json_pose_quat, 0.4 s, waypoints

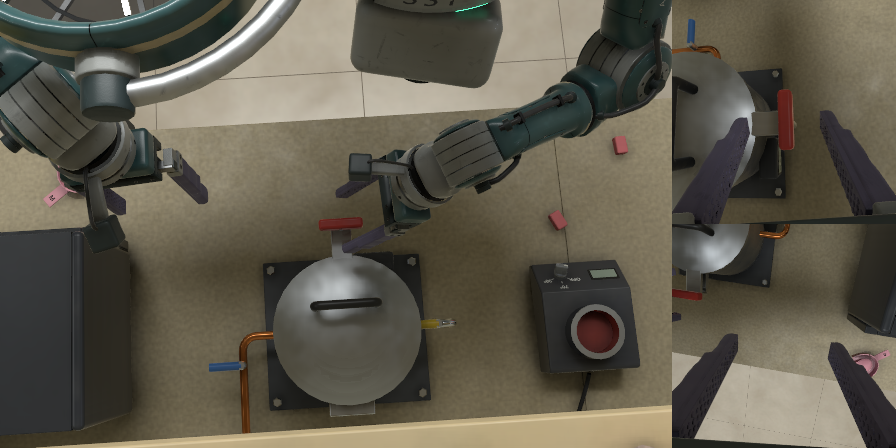R 273 -296 341, 11 11 -99, 5 -99 -11, 80. L 282 -90 194, 11 -52 -85, -99 -5 -10, 62. Camera 437 -118 1083, -17 1 -99, 6 100 0
{"right": {"position": [0.273, -0.296, 0.341], "rotation": [0.056, -0.997, -0.022, -0.055], "gripper": 0.080}, "left": {"position": [0.282, -0.090, 0.194], "rotation": [0.152, 0.688, -0.672, 0.228], "gripper": 0.062}}

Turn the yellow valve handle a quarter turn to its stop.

{"right": {"position": [0.274, -0.296, 0.340]}, "left": {"position": [0.324, -0.031, 0.200], "rotation": [0.020, 0.526, -0.812, 0.254]}}
